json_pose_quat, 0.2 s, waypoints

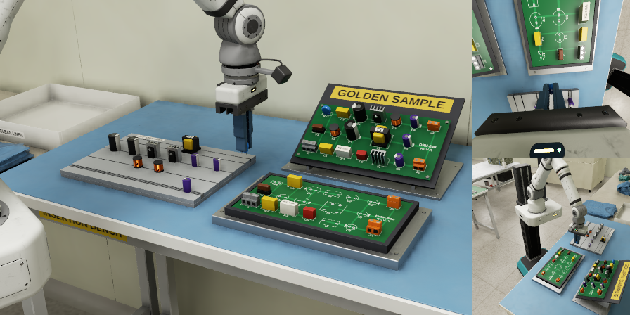R 584 3 111, -1 0 -100, -91 -41 1, 7. Base. Camera -53 -915 553, 51 76 -39, 82 -57 -5
{"arm": {"position": [0.584, 0.003, 0.111], "rotation": [0.002, 0.839, -0.543, -0.006], "gripper": 0.007}, "base": [0.000, 0.000, 0.000]}

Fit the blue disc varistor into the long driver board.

{"arm": {"position": [0.616, -0.029, 0.101], "rotation": [0.003, 0.839, -0.544, -0.004], "gripper": 0.000}}
